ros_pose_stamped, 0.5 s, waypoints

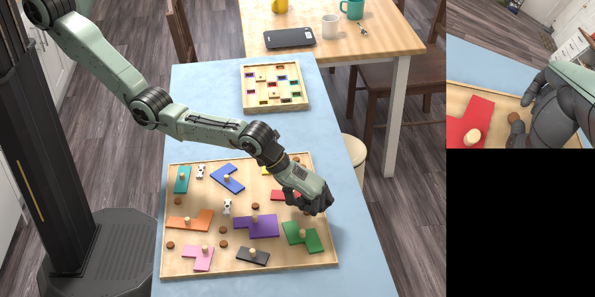R 790 -337 827, 2 -1 -100, 95 -31 2, 14, tips 22 33 129, 23 79 131, 8 52 90, -13 48 80. Base. Camera 747 -1364 1848, -13 78 -61, 99 9 -9
pose: {position: {x: 0.7901, y: -0.3371, z: 0.8267}, orientation: {x: 0.810, y: 0.587, z: 0.006, w: 0.008}}
gripper: {position: 0.0138}
thumb: {thumb_x: 0.0224, thumb_y: 0.0328, thumb_z: 0.1288}
index: {index_x: 0.0233, index_y: 0.0793, index_z: 0.1307}
middle: {middle_x: 0.0080, middle_y: 0.0521, middle_z: 0.0896}
ring: {ring_x: -0.0134, ring_y: 0.0482, ring_z: 0.0796}
base: {forward: 0.0000, left: 0.0000, turn_left: 0.000}

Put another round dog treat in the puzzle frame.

pose: {position: {x: 0.7901, y: -0.3364, z: 0.8133}, orientation: {x: 0.810, y: 0.587, z: 0.006, w: 0.008}}
gripper: {position: 0.0139}
thumb: {thumb_x: 0.0223, thumb_y: 0.0319, thumb_z: 0.1288}
index: {index_x: 0.0233, index_y: 0.0784, index_z: 0.1306}
middle: {middle_x: 0.0080, middle_y: 0.0521, middle_z: 0.0897}
ring: {ring_x: -0.0135, ring_y: 0.0485, ring_z: 0.0792}
base: {forward: 0.0000, left: 0.0000, turn_left: -0.001}
